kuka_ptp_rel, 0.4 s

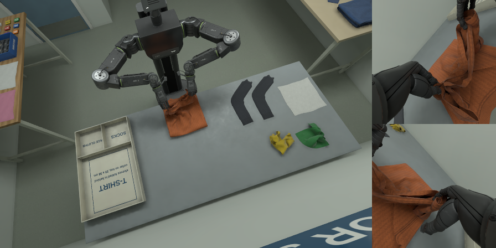R joints 99 47 -112 136 40 -73 93, 439 -109 145, 6 1 -100, 99 14 6, 60, tips 12 3 105, 18 76 105, 3 76 105, -11 76 102, -23 77 91. L joints 103 39 -119 137 38 -71 101, 423 79 134, 6 -1 -100, -98 20 -6, 0, tips 13 -31 105, 18 -43 106, 3 -42 107, -11 -39 103, -23 -40 92. Torso joints 713. Base. Camera 1029 -72 1187, -35 5 -93, 30 95 -7

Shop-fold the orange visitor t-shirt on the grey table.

R: PTP_REL {A1 3.54, A2 0.53, A3 1.96, A4 -0.96, A5 3.62, A6 0.28, A7 -2.56}
R: GRIP(60.4)
R: SET_middle({middle_x 0.0, middle_y -0.1, middle_z 1.3})
L: PTP_REL {A1 4.05, A2 2.26, A3 2.00, A4 -2.67, A5 4.77, A6 2.06, A7 -4.54}
